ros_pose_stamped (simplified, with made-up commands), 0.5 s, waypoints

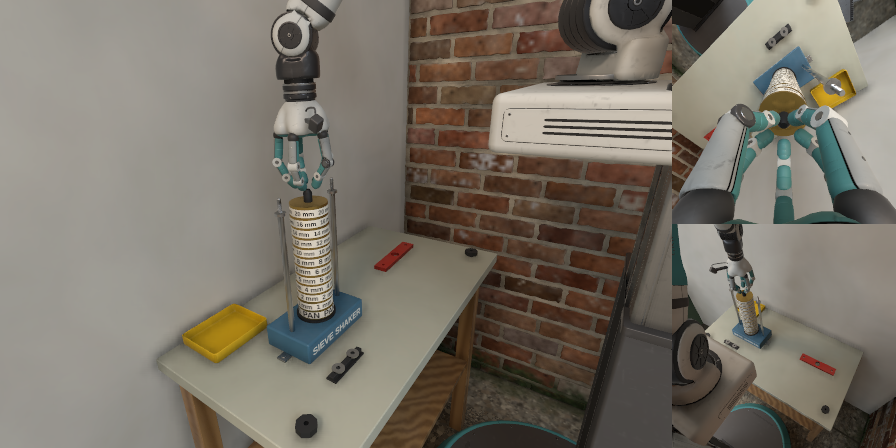R 495 226 355, 0 0 -100, 100 2 0, 27, tips 0 -22 146, 21 -7 147, 13 17 147, -13 17 147, -20 -6 147. Base. Camera 20 763 543, 56 -74 -37, -81 -59 -4
pose: {position: {x: 0.4953, y: 0.2264, z: 0.3546}, orientation: {x: 0.702, y: 0.712, z: -0.001, w: 0.002}}
gripper: {position: 0.0273}
thumb: {thumb_x: 0.0000, thumb_y: -0.0219, thumb_z: 0.1463}
index: {index_x: 0.0206, index_y: -0.0069, index_z: 0.1466}
middle: {middle_x: 0.0128, middle_y: 0.0171, middle_z: 0.1469}
ring: {ring_x: -0.0127, ring_y: 0.0175, ring_z: 0.1469}
little: {little_x: -0.0205, little_y: -0.0065, little_z: 0.1465}
base: {forward: 0.0000, left: 0.0000, turn_left: 0.000}

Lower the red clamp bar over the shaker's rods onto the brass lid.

pose: {position: {x: 0.4946, y: 0.2262, z: 0.3694}, orientation: {x: 0.702, y: 0.712, z: -0.002, w: 0.002}}
gripper: {position: 0.0269}
thumb: {thumb_x: 0.0000, thumb_y: -0.0219, thumb_z: 0.1464}
index: {index_x: 0.0208, index_y: -0.0069, index_z: 0.1458}
middle: {middle_x: 0.0126, middle_y: 0.0170, middle_z: 0.1469}
ring: {ring_x: -0.0129, ring_y: 0.0179, ring_z: 0.1462}
little: {little_x: -0.0206, little_y: -0.0066, little_z: 0.1465}
base: {forward: -0.0002, left: -0.0001, turn_left: 0.000}
